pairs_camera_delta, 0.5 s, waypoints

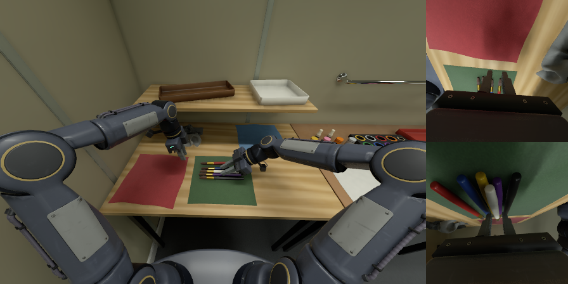R 47 123 630, -76 47 44, -2 67 -74, 23. L -130 58 627, 17 73 66, 2 -67 74, 21. Base. Head 0 42. Camera 549, 0 -74 -67

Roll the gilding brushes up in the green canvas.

R: position x=+8 y=-19 z=-14 rotation rx=+0.0 ry=+2.7 rz=-3.0 | L: position x=+42 y=-1 z=+34 rotation rx=+0.2 ry=-3.0 rz=+3.7 grip=+3 | head pan=+0.0 tilt=+1.0
